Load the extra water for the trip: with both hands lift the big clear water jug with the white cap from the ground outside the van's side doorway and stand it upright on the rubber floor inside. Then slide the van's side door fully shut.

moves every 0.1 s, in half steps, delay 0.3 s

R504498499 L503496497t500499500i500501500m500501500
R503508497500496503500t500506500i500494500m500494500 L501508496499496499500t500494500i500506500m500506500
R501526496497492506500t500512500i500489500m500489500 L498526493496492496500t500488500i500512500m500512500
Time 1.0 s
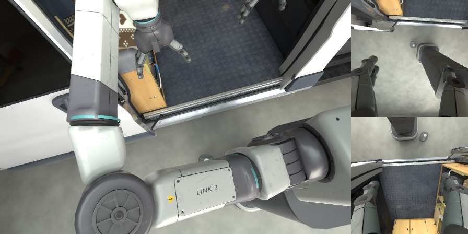C567 R557630395500600500403500476126t500425646i512574647m488574647e650588372 L475610331500600500597500524126t500575645i512426647m488426647e469573239

R497550494496486510500t500511500i500489500m500489500 L493552490491486492500t500489500i500512500m500512500
R496570493495480514500t500509499i500490499m500490499 L487572488488478489500t500490500i500511500m500511500
R494588492493474516500t500507500i500489500m500489500e524554515 L484590485487472488500t500493500i500511500m500511500
R494590492493472519500t500506500i500489500m500489500 L486594483487472485500t500495500i500511500m500511500
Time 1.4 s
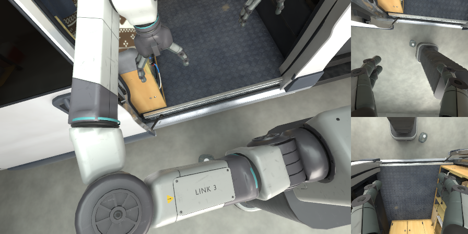C567 R557634394497600499404497472114t500434646i512565647m488565647e651590373 L474615330503600498596498528114t500566646i512435647m488435647e469574239

R494592489495474520500t500506500i500488500m500488500 L487594482487472485500t500495500i500511500m500511500
R496594487495474520500t500506500i500489500m500489500 L487598479486470486500t500494500i500510500m500510500e490524502
R496592487495472520500t500507500i500496500m500496500 L488598478486468486500t500492500i500504500m500504500e493516504
R494588489495474520500t500508500i500496500m500496500 L491594478487470485500t500491500i500504500m500504500
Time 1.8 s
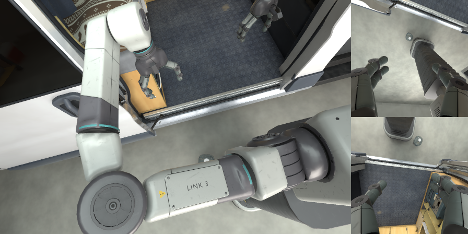C567 R555654393486599492412484455092t500443646i512552647m488552647e657602376 L470635327515598489588492547092t500557646i512449647m488449647e465582239

R497590489496474518500i500500499m500500499e516560498 L492598476487470485500t500497500i500501500m500501500
R496588487498474520500t500504500i500492499m500492499e511554497 L494596477488468486500t500496500i500508500m500508500
R496586487498476520500t500499500i500499500m500499500 L495596476488468486500t500500499i500501500m500501500
R497588486500476520500t500503500 L499596475488468486500t500496500
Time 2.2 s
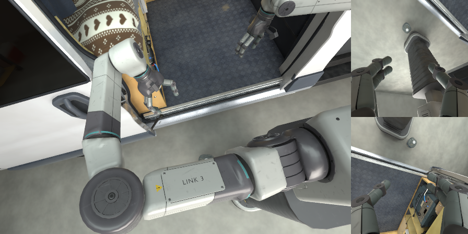C567 R553672391475596485425471441078t500450646i512545647m488545647e662617377 L468654323528595484575489565078t500549646i512455647m488455647e463587239

R497582486500478520500t500509499i500495500m500495500 L502594474490468487500t500494499i500503499m500503499
R498580484500480520500t500503499i500501500m500501500 L505596472490468487500t500497500i500499500m500499500
R500578486503480520500e507548487 L509594470490468487500
R500578483505480521500t500497500e508546486 L514594469493466487500t500501500
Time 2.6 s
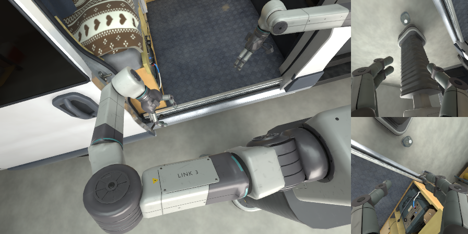C567 R551692388465591478442461428072t500453646i512542646m488542646e665629376 L467676318542589484556489582072t500547646i512458647m488458647e461592240

R501570482505484521500 L516588469494466489500
R505568480506486520500 L522586466493466490500
R505566480509486520500 L525586463493466490500
R504560479510486518500 L525580466494466492500
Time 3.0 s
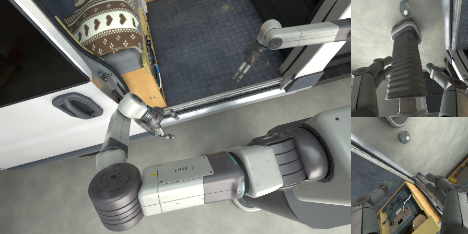C567 R549712384454585473463454419069t500456645i512542646m488542646e667641373 L469700311556582491529491595069t500544645i512458647m488458647e459598242

R507560479512488517500 L525578466493466493500
R508560477513488515500e511530483 L525576466493464493500
R509556479514490514500 L525568468491464495500
R511556477513490512500 L525566468493464496500
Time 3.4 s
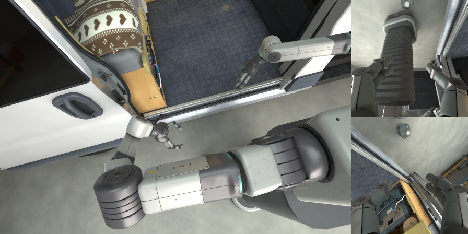C567 R550726380446580473479456413070t500456645i512543646m488543646e670651369 L474719304563578501503496600070t500544645i512458647m488458647e458604242

R512556476514490511500 L525566468493464496500
R511554477514490511500 L525562468491466495500
R511552477514490511500 L523558470491466495500
R511552477516492510500 L522558471493464496500
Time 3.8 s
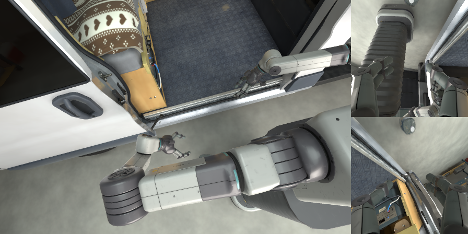C567 R551739375440576476490464407070t500456645i512543646m488543646e672658365 L478736297565575514475503597070t500544645i512458647m488458647e458610242

R511550477516492510500 L521556473491464497500
R511550477516492510500 L523556470490464496500
R512550476517492508500e500522483 L522554471490464496500
R511548477517492508500 L519552471490466496500
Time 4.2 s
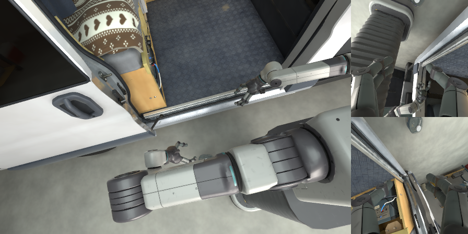C567 R553752371436574481499474403070t500456645i512543646m488543646e674664360 L483749291562573527451511586070t500544645i512458647m488458647e458617242

R512550479517492508500 L522552471490466496500
R514550477516492507500 L522552471491464497500
R514548477517494505500 L521550473491464497500
R515550476519492507500 L522552471490464496500
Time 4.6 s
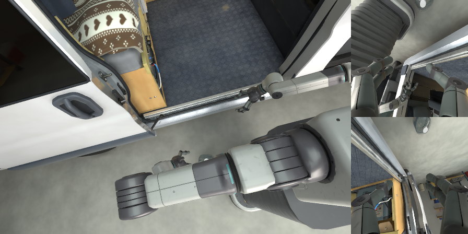C567 R555763366433572486507487401070t500456645i512543646m488543646e674669356 L487762285557574537430519569070t500544645i512458647m488458647e459625242

R514548477519492507500 L519548474489466497500
R512546479517494505500 L519546474489468497500
R511538480514496505500 L517538480493472499500
R510526487511496505500 L512528484494480500500
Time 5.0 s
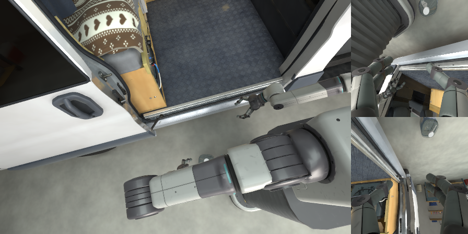C567 R557774361430571491514500401070t500456645i512543646m488543646e675676350 L491774279548575545416526547070t500544645i512458647m488458647e461634241

R507516493 L507514490496488499500
hold
hold
L501498501
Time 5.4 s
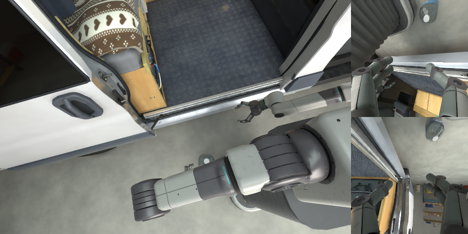C567 R559782358428569495517510402070t500456645i512543646m488543646e675682342 L494782275541577549409530529070t500544645i512458647m488458647e463641239

hold
hold
L504496499
R503494500 L504494499
